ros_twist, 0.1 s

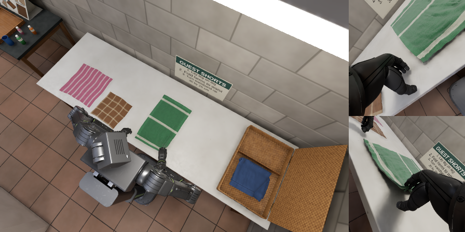R 262 -98 50, 22 13 -97, 82 51 26, 44, tips 13 11 104, 18 68 105, 4 66 106, -11 68 102, -23 70 92. L 237 215 37, -10 0 -100, -100 0 10, 43, tips 12 -11 105, 18 -67 105, 4 -67 106, -10 -68 102, -24 -69 92. Base. Camera 94 -281 1583, 30 16 -94, 54 -84 3

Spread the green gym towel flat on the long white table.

right_twist: {linear: {x: 0.000, y: 0.000, z: 0.000}, angular: {x: 0.00, y: 0.00, z: 0.00}}
right_gripper: {position: 0.043}
right_thumb: {thumb_x: 0.000, thumb_y: 0.000, thumb_z: 0.000}
right_index: {index_x: 0.000, index_y: 0.000, index_z: 0.000}
right_middle: {middle_x: 0.000, middle_y: 0.000, middle_z: 0.000}
right_ring: {ring_x: 0.000, ring_y: 0.000, ring_z: 0.000}
right_little: {little_x: 0.000, little_y: 0.000, little_z: 0.000}
left_twist: {linear: {x: 0.000, y: 0.000, z: 0.000}, angular: {x: 0.00, y: 0.00, z: 0.00}}
left_gripper: {position: 0.043}
left_thumb: {thumb_x: 0.000, thumb_y: 0.000, thumb_z: 0.000}
left_index: {index_x: 0.000, index_y: 0.000, index_z: 0.000}
left_middle: {middle_x: 0.000, middle_y: 0.000, middle_z: 0.000}
left_ring: {ring_x: 0.000, ring_y: 0.000, ring_z: 0.000}
left_little: {little_x: 0.000, little_y: 0.000, little_z: 0.000}
cmd_vel: {linear: {x: 0.000, y: 0.000}, angular: {z: 0.00}}
